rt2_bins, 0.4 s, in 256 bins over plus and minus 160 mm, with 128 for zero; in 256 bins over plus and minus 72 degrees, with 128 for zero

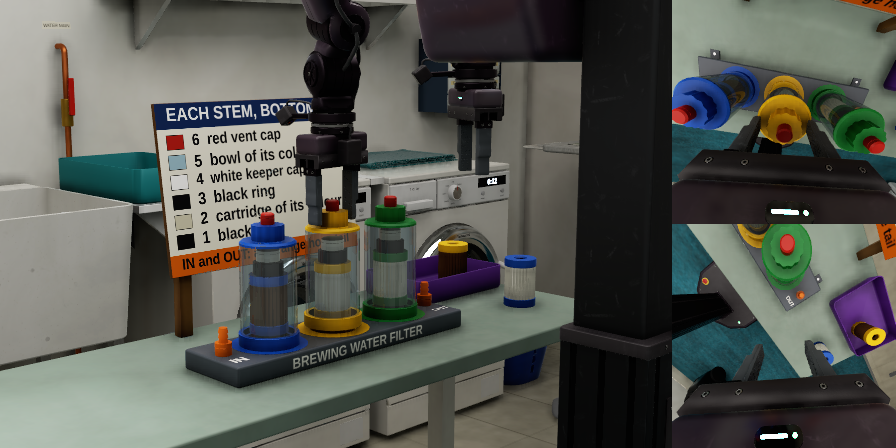R 337 -245 1046, 0 0 -100, 89 -46 0, 58. L 412 -9 986, 0 0 -100, 10 -100 0, 66. Base. Camera -693 1011 1218, 72 -67 -16, -68 -73 0

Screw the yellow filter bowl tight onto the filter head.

0 128 128 128 128 128 128 120 128 127 126 128 128 178 103 128 128 128
